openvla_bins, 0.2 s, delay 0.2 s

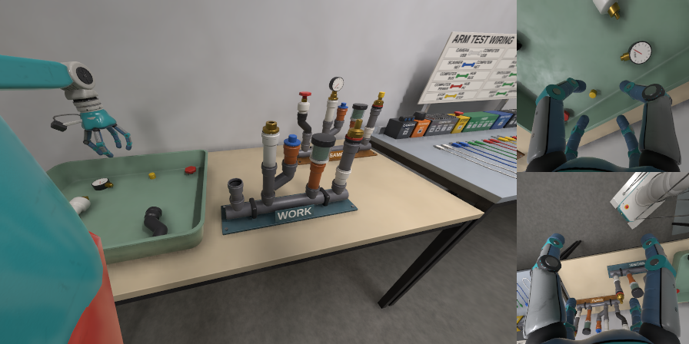R 352 -130 87, 0 84 55, -73 -37 57, 126, tips 0 -73 123, 72 0 123, 0 72 123, -72 0 123. L -484 -76 578, 8 84 53, -94 24 -23, 66, tips 0 40 123, 39 0 123, 0 -39 123, -39 0 123. Base. Head 43 33. Camera 400, 0 -84 -55

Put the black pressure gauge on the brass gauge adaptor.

128 128 128 128 128 128 255 128 128 128 128 128 128 128 128 128 128 128 128 105 129 120 129 111 124 132 128 128 128 128 128 128 128 128 128 128 128 128 128 128 128 128 128
